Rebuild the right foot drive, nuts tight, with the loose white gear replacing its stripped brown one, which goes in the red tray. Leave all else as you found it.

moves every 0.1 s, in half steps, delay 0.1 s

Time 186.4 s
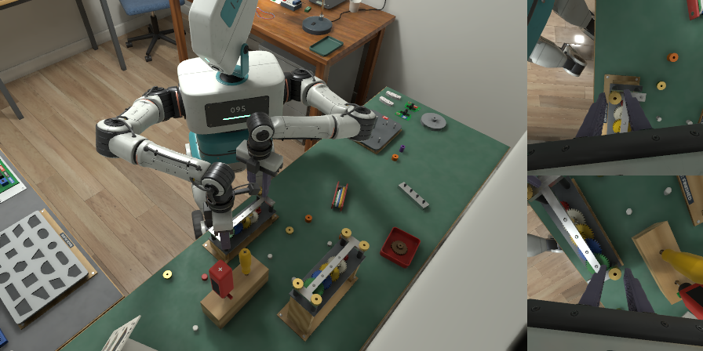C549 R478730394500600500521500402035e410664427 L501730438500600500590500455035e572678459

R500498502500384500500 L500500500500384500500
R500500500500380500500e497514494 L500500500500380500500
R500502500500380500500 L500500500500380502500
R500500500500380500500 L500500502500380502500e501474510
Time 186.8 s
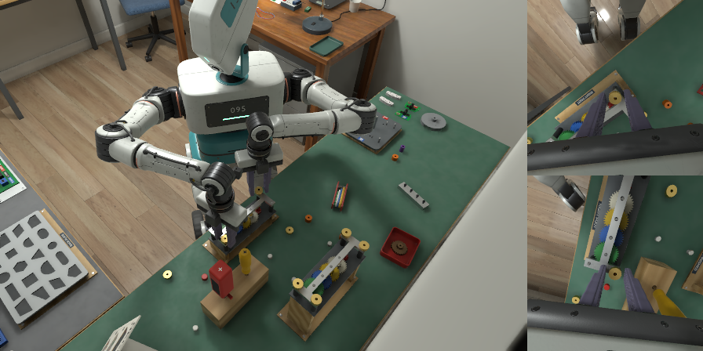C549 R478730394500600500588500453035e410667426 L501730438501600500592500540035e572673461

R500500500500380500500 L500500500500380500500
R498500498500380500500e501510496 L500500500500380500500
R500500500500382500500 L500500500500380502500
R500500500500382500500 L500500500500382502500e498470512
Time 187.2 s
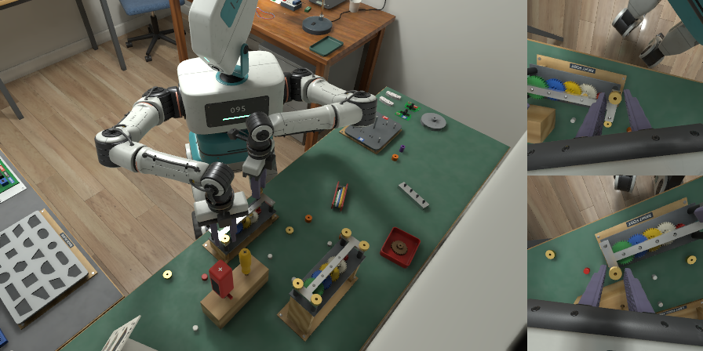C549 R477730394500600500592500539035e409670425 L501730438500600500526500597035e572668463

R500500500500380500500 L500500500500382500500
R500500500500380500500e500508498 L498498500500380500500
R500500500500380500500 L500500500500380500500
R500500500500380500500 L500500500500380500500
